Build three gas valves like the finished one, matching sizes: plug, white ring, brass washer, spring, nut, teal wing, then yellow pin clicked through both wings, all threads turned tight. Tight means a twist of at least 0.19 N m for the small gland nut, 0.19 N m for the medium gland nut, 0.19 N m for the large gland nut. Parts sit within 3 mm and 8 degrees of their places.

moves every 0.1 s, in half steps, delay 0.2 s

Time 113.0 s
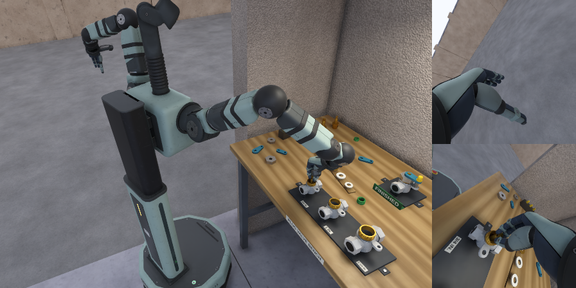C536 R577682439500600500473500596001t512533604i520549606m505543605r491536547e530592419 L337628613498600502542503409081t513510603i518411604m503411605r489410602e404561558

hold
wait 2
R495502497
hold
hold
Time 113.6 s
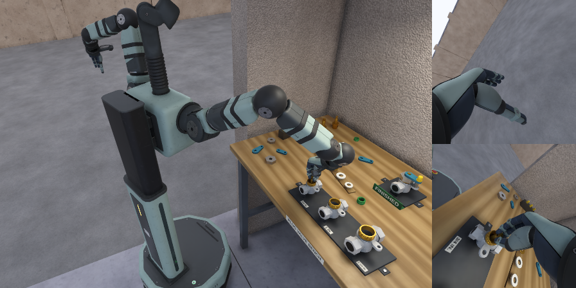C536 R577682439500600500473500596001t512533604i520549606m505543605r491536547e530592419 L337628613498600502542503409081t513510603i518411604m503411605r489410602e404561558

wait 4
R493502497
hold
hold
R495500497
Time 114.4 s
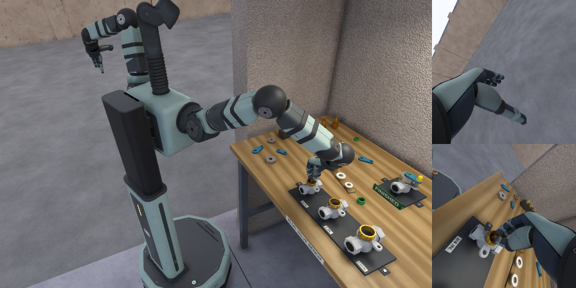C536 R577682439500600500473500596001t512533604i520549606m505543605r491536547e530592419 L337628613498600502542503409081t513510603i518411604m503411605r489410602e404561558

hold
hold
hold
hold
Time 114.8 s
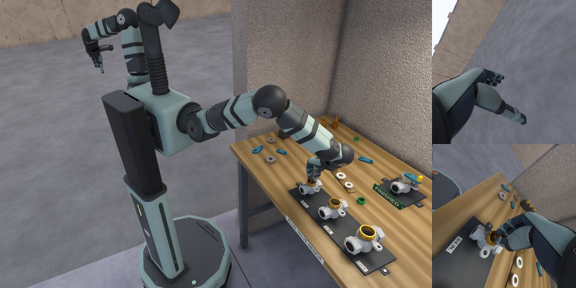C536 R576682439500600500473500596001t512533604i520550606m505543605r491536547e530592419 L337628613498600502542503409081t513510603i518411604m503411605r489410602e404561558

hold
R498500498
R498498498
R500498500
hold
R500496500
R500496502
hold
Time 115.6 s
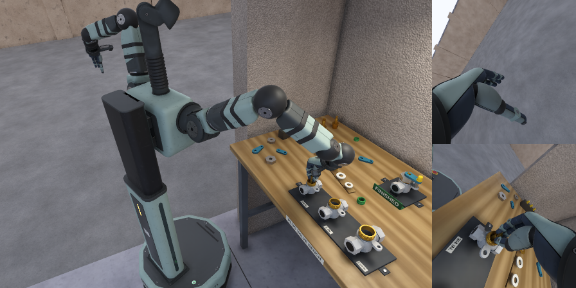C536 R577682439499600500473500596001t513533604i520550606m505543605r491536547e530592419 L337628613498600502542503409081t513510603i518411604m503411605r489410602e404561558

R500496500
hold
hold
hold
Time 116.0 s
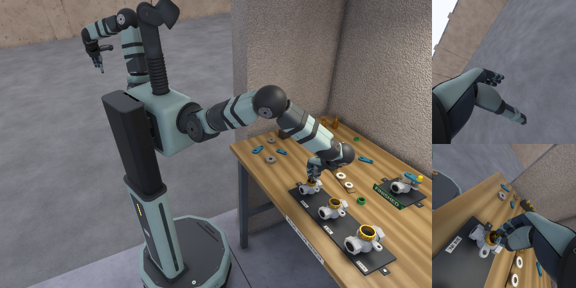C536 R577682439499600500473500596001t513533604i520550606m505543605r491536547e530592419 L337628613498600502542503409081t513510603i518411604m503411605r489410602e404561558

hold
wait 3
R498496502
hold
hold
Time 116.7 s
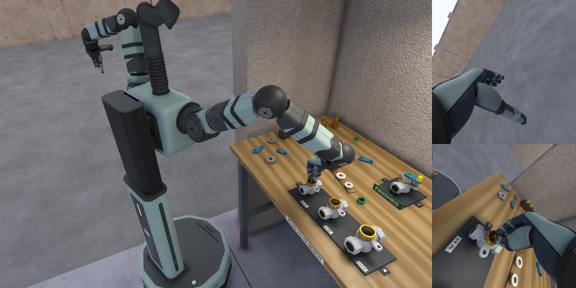C536 R577682439499600500473500596001t513533604i520550606m505543605r491536547e530592419 L337628612498600502542503409081t513510603i518411604m503411605r489410602e404561558

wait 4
R498500500
R498502500
R498504500
hold
R498504500
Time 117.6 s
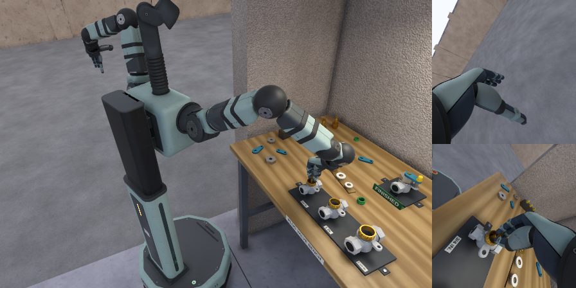C536 R577682439500600500473500596001t512533604i520549606m505543605r491536547e530592420 L337628613498600502542503409081t513510603i518411604m503411605r489410602e404561558

hold
hold
R498504498
hold
hold
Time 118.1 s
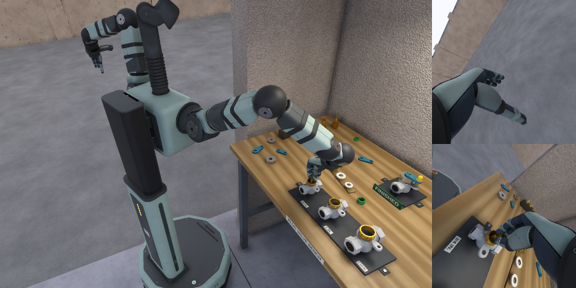C536 R577683439500600500473500596001t512533604i520550606m505543605r491536547e530592420 L337628613498600502542503409081t513510603i518411604m503411605r489410602e404561558

hold
R498502498
Rt502508497i499492497
R498500498t501503499i500497499
Rt500499500i500501500
Rm500501500
Rt500499500i499501500m500502500
Rt500499500i499501500
Rt500497500i499503500m500504500
R498500500t500493500i500506499m500511500r500499502
Rt500491500i500509499m500516500r501498505
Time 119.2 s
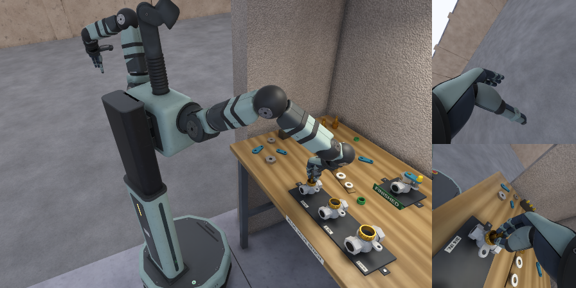C536 R577683439500600500473500596005t512531604i520553606m505544605r491536547e530592420 L337628613498600502542503409081t513510603i518411604m503411605r489410602e404561558

Ri500505499m500514500r501498506
Ri500501500m500505500r501498506
Ri500497500m500499500
Rr500500503
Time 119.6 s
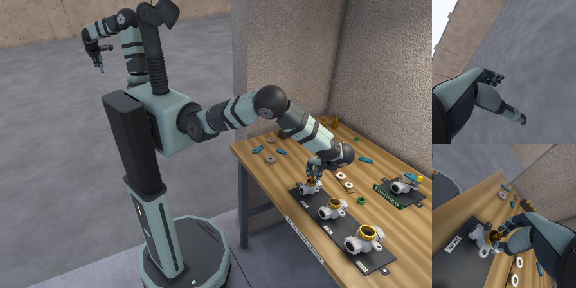C536 R577683439499600500473500596024t512523604i519559605m505559605r492534552e530592420 L337628613498600502542503409081t513510603i518411604m503411605r489410602e404561558

R496500499
R493502497
R493502497
R495500497
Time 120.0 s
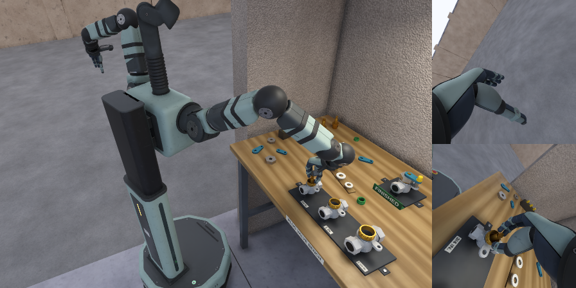C536 R577683439499600500473500596022t512522604i520557605m505557605r492534555e530592419 L337628613498600502542503409081t513510603i518411604m503411605r489410602e404561558

R496500499
hold
hold
R498498498
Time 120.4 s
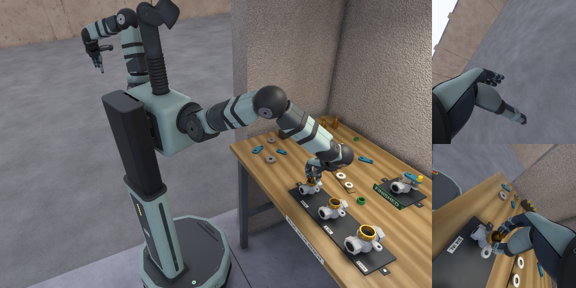C536 R576683439499600500473500596022t512522604i520556605m505557605r492534555e530592419 L337628613498600502542503409081t513510603i518411604m503411605r489410602e404561558

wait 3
Rt501503500i500497500m500498500
Rt501504500i500496500m500496500
R500498500t500504500i500496500
Rt500504500i500496500m500496500
Rt500504500i500496500m500496500
Rt500504500i500495500m500496500
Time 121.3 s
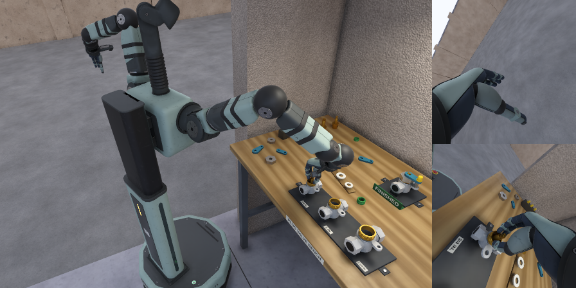C536 R576683439499600500473500596015t513525604i520553605m505553605r492534555e530592419 L337628613498600502542503409081t513510603i518411604m503411605r489410602e404561558

Rt500504500i501500500m500498500
Rt500504500i500501500m500501500
Rt500504500
Rt500504500
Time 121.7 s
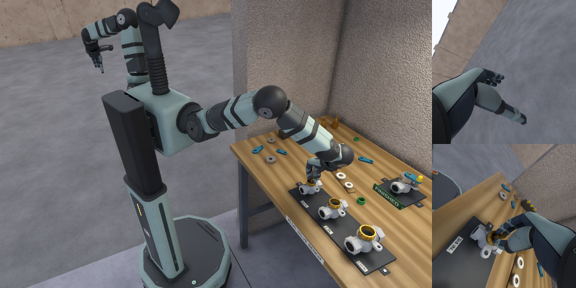C536 R576683439499600500473500596008t513530604i520551605m505551605r492534555e530592419 L337628613498600502542503409081t513510603i518411604m503411605r489410602e404561558

Rt500504500
Rt500504498i500496499m500497499
Rt501509496i499493498m500494498r500500498
Rt502514494i499491497m500492497
Rr500500497
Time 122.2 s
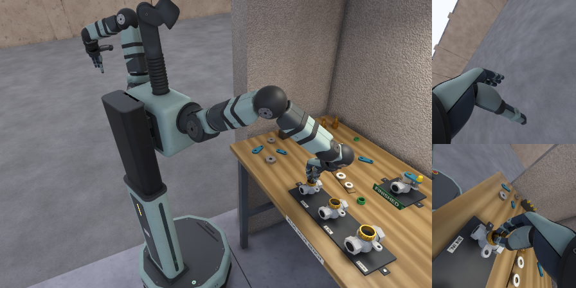C536 R576683439499600500473500596005t513533604i520550605m505551605r492534554e530592419 L337628613498600502542503409081t513510603i518411604m503411605r489410602e404561558

Rt501513495
Rr500500498
Rr500500498
Rr500500498
hold
Rr500500498
hold
R496496501
R496494501m500493497r500501498
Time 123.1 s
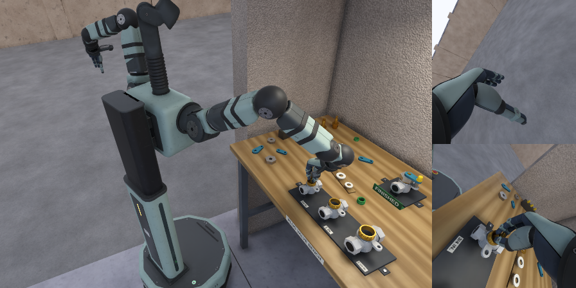C536 R576683439499600500473500596003t513534604i520549605m505551605r492534549e530592419 L337628613498600502542503409081t513510603i518411604m503411605r489410602e404561558

R498490500
R498482498
R496476499
R496474501t501512495m499492496r499501499
R496474501
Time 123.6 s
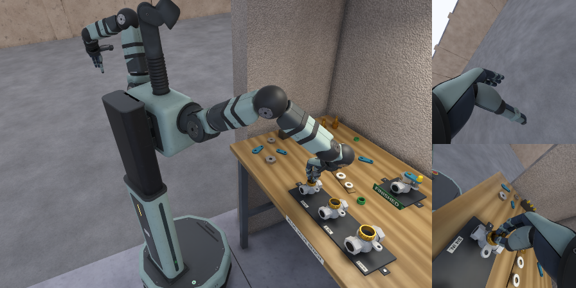C536 R577682439499600500473500596001t513535603i520547604m506551605r492535547e529591419 L338628612498600502542503409081t513510603i518411604m503411605r489410602e404561558

R496478501m500497499
R498486500t500502499i499499500m500500501
Rt501503499r500500501
Rt499492504i500501502m500501502r501498509
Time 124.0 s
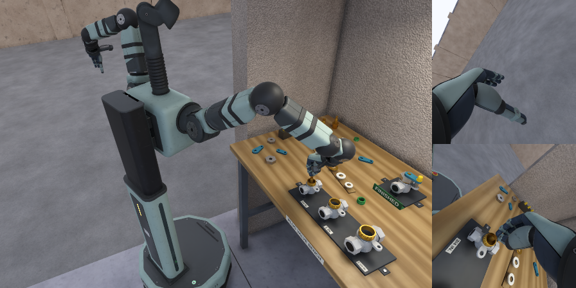C536 R576677439500600500473500596000t513542601i519545604m505546603r491536547e527589419 L337628613498600502542503409081t513510603i518411604m503411605r489410602e404561558

Rt500495504i501499501m500498502
Rt500496503i501497501
Ri500495500m500496501
Rt500504499i499497499m500498499
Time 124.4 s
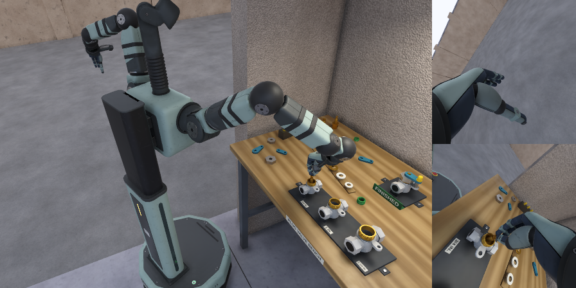C536 R576677439499600500473500596000t513537604i520546606m505546605r492534554e527589419 L337628613498600502542503409081t513510603i518411604m503411605r489410602e404561558

Rt501510496i498494497m500495497r500500498
Rt500505498i499497498m500498498
Rt500503499m500498499r500500497
hold
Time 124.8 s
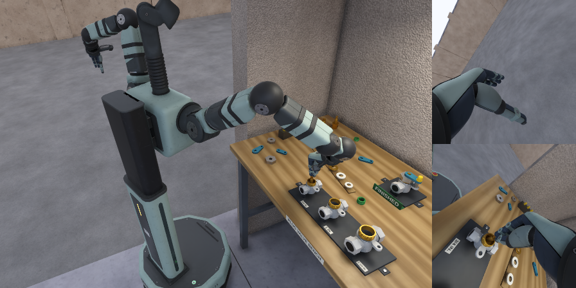C536 R576677439499600500473500596000t512537604i519542605m505543605r492534554e527589419 L337628613498600502542503409081t513510603i518411604m503411605r489410602e404561558

Rt501504499
hold
hold
Rt501504499i501501500m500499500r500500501
hold
hold
Rt500503499
hold
Rr500500501
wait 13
Rt501504499
hold
hold
hold
Rt501503499
hold
hold
hold
hold
hold
hold
Ri499500499
hold
hold
Rt500503499i501500500
hold
Ri501501500
